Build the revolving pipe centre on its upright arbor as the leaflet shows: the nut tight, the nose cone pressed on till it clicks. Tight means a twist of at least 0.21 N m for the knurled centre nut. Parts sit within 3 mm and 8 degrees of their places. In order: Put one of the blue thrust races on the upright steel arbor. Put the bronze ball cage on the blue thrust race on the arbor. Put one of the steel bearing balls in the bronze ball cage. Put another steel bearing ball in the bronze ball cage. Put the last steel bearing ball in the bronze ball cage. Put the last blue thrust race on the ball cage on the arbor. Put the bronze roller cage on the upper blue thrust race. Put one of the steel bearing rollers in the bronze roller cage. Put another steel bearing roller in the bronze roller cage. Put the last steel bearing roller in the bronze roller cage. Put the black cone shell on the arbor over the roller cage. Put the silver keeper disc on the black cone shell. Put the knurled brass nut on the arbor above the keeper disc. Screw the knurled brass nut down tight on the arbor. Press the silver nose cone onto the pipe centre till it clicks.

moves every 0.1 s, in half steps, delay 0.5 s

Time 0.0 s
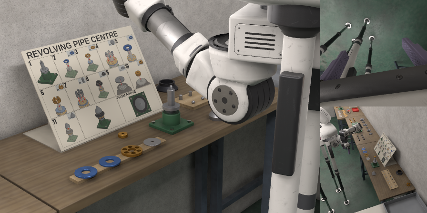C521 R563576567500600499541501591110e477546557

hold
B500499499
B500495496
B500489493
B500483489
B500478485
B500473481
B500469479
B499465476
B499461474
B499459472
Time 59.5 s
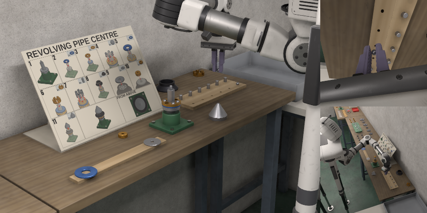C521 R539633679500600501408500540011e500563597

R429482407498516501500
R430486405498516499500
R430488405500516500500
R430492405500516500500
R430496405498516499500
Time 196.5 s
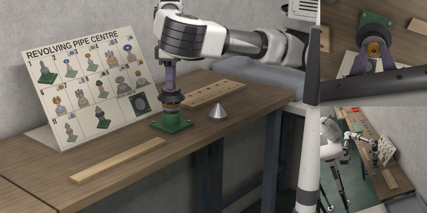C521 R501628627500600500458500409026e505570536

R500500500499610502500
R500500500499610502500
R500500500499610502500
R500500500500610500500e497524505
R500500500500610500500
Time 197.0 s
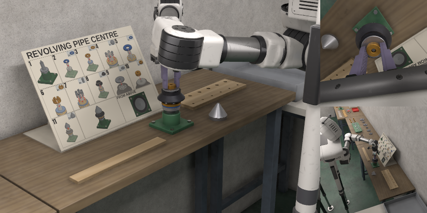C521 R501628627500600500401500485026e504576536

R500500500499610502500
R500500500499610502500
R500500500499606502500
R500500500500582500500
R500500500500554500500
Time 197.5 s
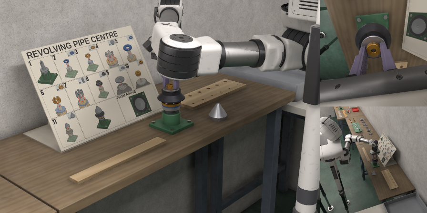C521 R501628627500600500432500574026e503581536

R500500500500540500500
R500500500500536500500
R500500500500528500500
R500500500500520500500
R500500500500498500500
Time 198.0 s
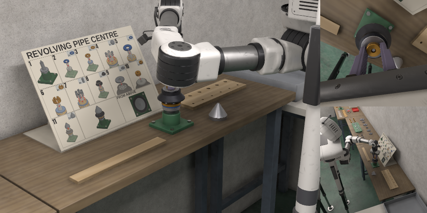C521 R501628627500600500510500599026e503584536

hold
hold
hold
hold
R500500500500508500500
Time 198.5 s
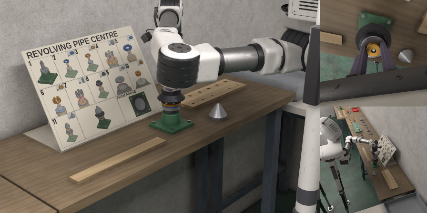C521 R501628627500600500533500594026e503584537

R500500500500514500500
R500500500500514500500
hold
hold
hold
hold
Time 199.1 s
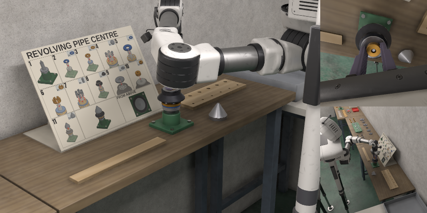C521 R501628627500600500533500594027e503584537

R502500501
hold
hold
R502500501500502500540
R502500501500502500540
R502500501500502500540
R502500501500502500540
R502500501500502500540
R500500500500500500534
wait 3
